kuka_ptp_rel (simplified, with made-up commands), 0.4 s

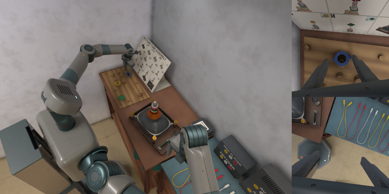R joints 122 76 -80 129 -55 115 -118, 348 -399 379, 0 0 -100, 0 -100 0, 128. L joints 93 46 -114 57 99 -73 12, 716 539 49, 0 9 -100, 5 -99 -9, 72. Torso joints 636. Base. Camera 54 -508 1144, 42 50 -76, 78 -63 2

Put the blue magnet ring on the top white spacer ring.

L: PTP_REL {A1 -0.22, A2 -0.39, A3 0.16, A4 -0.86, A5 0.36, A6 -0.38, A7 -0.55}
